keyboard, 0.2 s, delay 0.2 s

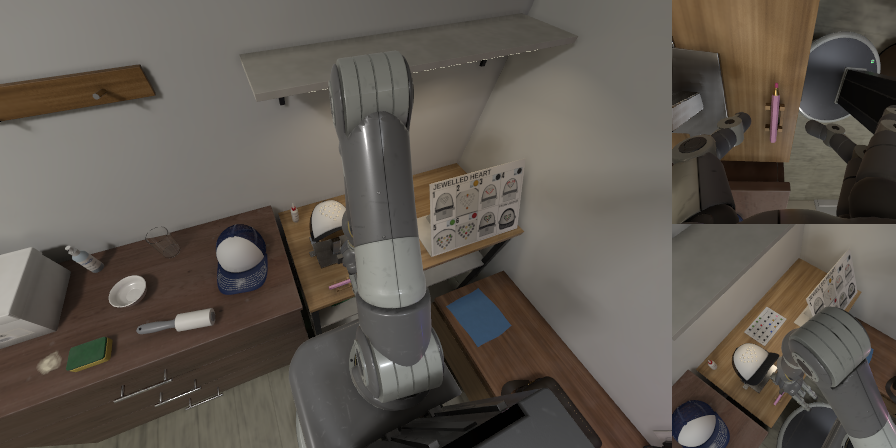R 60 848 417, -2 100 -6, 41 -5 -91, 73, tips 0 -58 176, 30 125 157, 0 39 168, -30 125 157. Camera 1709, 0 80 60, 100 0 0

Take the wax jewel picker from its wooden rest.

> f3 w1 x30 thumb 0 8 -11 middle 0 -3 0
